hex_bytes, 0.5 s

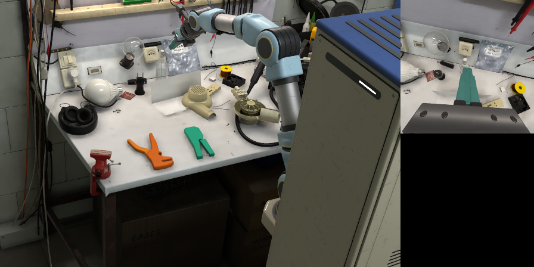R -18 965 1900, -37 73 58, 84 -1 54, 0. Camera 1903, 5 57 82, 100 -8 0

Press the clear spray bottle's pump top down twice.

8B17DA8998018007FFFF2
